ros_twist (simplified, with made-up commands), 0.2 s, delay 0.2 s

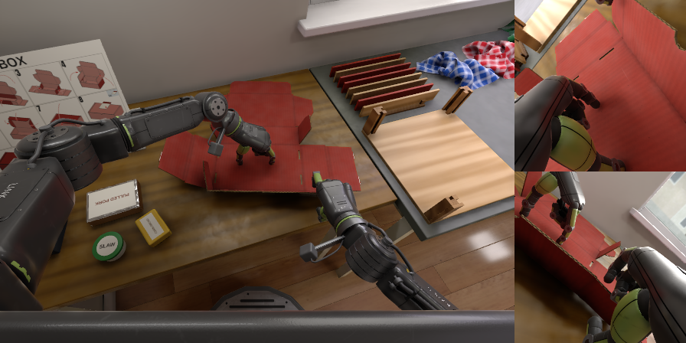R 375 -150 842, 46 8 -89, 87 15 47, 29, tips 16 16 107, 16 78 108, 6 44 74, -10 40 66, -21 39 60. L 504 2 817, 1 0 -100, 1 100 0, 51, tips 16 -1 125, 15 -91 125, 6 -43 73, -10 -40 64, -21 -39 59. Base. Head 0 57. Camera 88 0 1408, 54 0 -84, 0 -100 0

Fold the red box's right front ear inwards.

right_twist: {linear: {x: 0.056, y: -0.027, z: 0.020}, angular: {x: -0.09, y: 0.24, z: 0.34}}
right_gripper: {position: 0.030}
right_thumb: {thumb_x: 0.000, thumb_y: 0.000, thumb_z: 0.000}
right_index: {index_x: 0.000, index_y: 0.000, index_z: 0.000}
right_middle: {middle_x: 0.000, middle_y: 0.000, middle_z: 0.000}
right_ring: {ring_x: 0.000, ring_y: 0.000, ring_z: 0.000}
right_little: {little_x: 0.000, little_y: 0.000, little_z: 0.000}
left_twist: {linear: {x: 0.005, y: -0.004, z: -0.003}, angular: {x: 0.00, y: 0.00, z: 0.00}}
left_gripper: {position: 0.055}
left_thumb: {thumb_x: 0.000, thumb_y: 0.000, thumb_z: 0.000}
left_index: {index_x: 0.000, index_y: 0.000, index_z: 0.000}
left_middle: {middle_x: 0.000, middle_y: 0.000, middle_z: 0.000}
left_ring: {ring_x: 0.000, ring_y: 0.000, ring_z: 0.000}
left_little: {little_x: 0.000, little_y: 0.000, little_z: 0.000}
cmd_vel: {linear: {x: 0.000, y: 0.000}, angular: {z: 0.00}}
head: {pan: 0.00, tilt: 0.00}
